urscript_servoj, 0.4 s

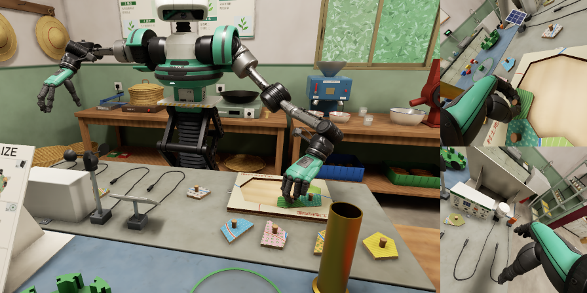R joints 75 88 -71 131 58 -70 60, 431 -317 264, 1 1 -100, 98 -21 0, 96, tips 15 -12 123, 21 106 124, 4 106 125, -13 107 122, -28 104 102. L joints 24 44 6 51 76 -75 -76, 474 518 38, 1 -5 -100, -77 64 -4, 8, tips 15 -33 124, 23 -57 125, 6 -56 125, -10 -41 63, -21 -40 57. Torso joints 316. Base. Camera 1165 492 445, -90 -26 -35, -27 96 -1
servoj([1.3003, 1.5446, -1.2381, 2.2918, 1.0181, -1.2158, 1.0531]) # right
rq_move(0) # right
set_thumb([0.015, -0.012, 0.123]) # right
set_index([0.021, 0.106, 0.124]) # right
set_middle([0.004, 0.106, 0.125]) # right
set_ring([-0.013, 0.107, 0.122]) # right
set_little([-0.028, 0.104, 0.102]) # right
servoj([0.4275, 0.7752, 0.1124, 0.8965, 1.3318, -1.3132, -1.3260]) # left
rq_move(233) # left
set_thumb([0.015, -0.033, 0.124]) # left
set_index([0.023, -0.057, 0.125]) # left
set_middle([0.006, -0.056, 0.125]) # left
set_ring([-0.010, -0.041, 0.063]) # left
set_little([-0.021, -0.040, 0.057]) # left
set_torso([0.316])
set_base([0.000, 0.000, 0.0000])

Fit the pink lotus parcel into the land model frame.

servoj([0.4252, 0.7780, 0.1144, 0.9054, 1.3325, -1.3167, -1.3188]) # left
rq_move(187) # left
set_thumb([0.015, -0.024, 0.124]) # left
set_index([0.023, -0.069, 0.125]) # left
set_middle([0.006, -0.069, 0.125]) # left
set_ring([-0.010, -0.041, 0.064]) # left
set_little([-0.021, -0.040, 0.058]) # left
